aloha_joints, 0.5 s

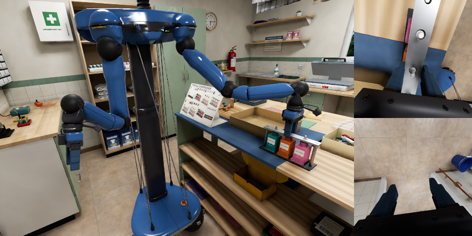R joints 46 -3 134 0 -112 34, 326 -471 181, 22 -23 -95, 96 20 18, 69. L joints 26 43 58 0 -101 154, 610 477 136, 0 0 -100, 1 -100 0, 36. Torso joints 796. Base. Camera 1002 -397 555, -81 46 -36, 51 86 -5
[0.458, 0.742, 1.019, -0.002, -1.764, 2.696, 0.38, 0.804, -0.053, 2.332, -0.002, -1.952, 0.588, 0.73, 0.796, 0.000, 0.000, 0.000]

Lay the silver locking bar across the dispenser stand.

[0.457, 0.741, 1.003, -0.002, -1.746, 2.696, 0.00, 0.804, -0.053, 2.332, -0.002, -1.952, 0.588, 0.73, 0.796, 0.000, 0.000, 0.000]
